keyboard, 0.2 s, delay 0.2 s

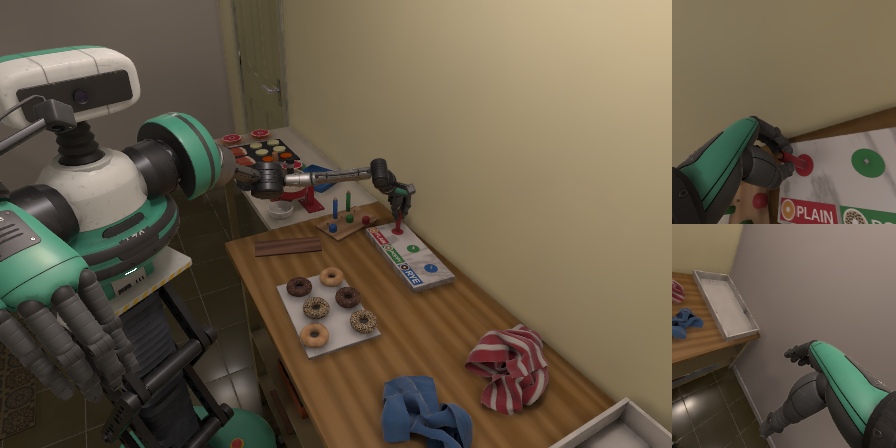R -232 304 268, 0 100 0, 85 0 -53, 96, tips 15 -12 123, 21 106 124, 4 106 125, -13 107 122, -28 104 102. L 211 751 1189, -1 100 2, -68 1 -73, 7, tips 15 -37 124, 24 -60 125, 5 -58 124, -10 -40 62, -21 -39 56. Base. Camera 841, 0 55 83, 100 0 0

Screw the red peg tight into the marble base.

L> e20 j1 x7 ring 0 0 -1 little -1 0 -2
